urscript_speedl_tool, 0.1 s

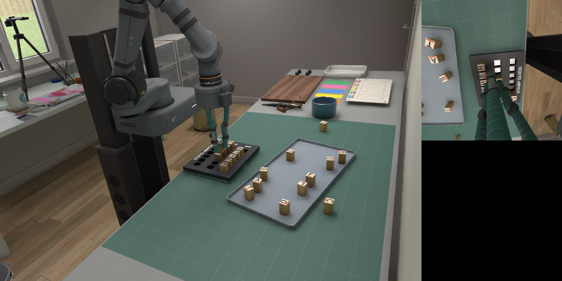R -26 452 878, 1 100 -2, -100 1 -10, 24. Base. Camera 546, -5 44 90, 99 11 0

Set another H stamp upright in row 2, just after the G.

speedl(in_tool([-0.009, 0.073, 0.023, 0.01, 0.02, 0.34]), a=5)
rq_move(228)
set_base([0.000, 0.000, 0.00])
